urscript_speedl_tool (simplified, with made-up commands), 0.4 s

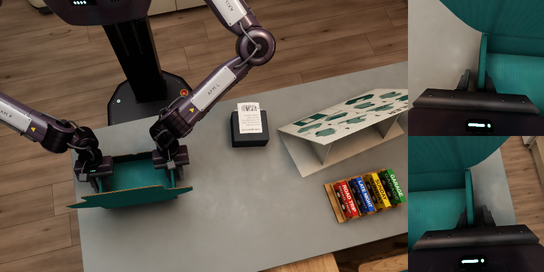R -338 1047 176, 5 86 -51, -99 -4 -15, 28. L -94 1047 211, 11 86 -50, -99 4 -15, 28. Base. Camera 1075, 0 95 32, 100 0 0

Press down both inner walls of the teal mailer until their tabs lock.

right: speedl(in_tool([0.060, -0.020, -0.027, 0.11, 0.00, 0.07]), a=5)
right: rq_move(237)
left: speedl(in_tool([0.059, 0.025, -0.028, -0.13, 0.00, -0.09]), a=5)
left: rq_move(237)
set_base([-0.001, 0.000, 0.001])
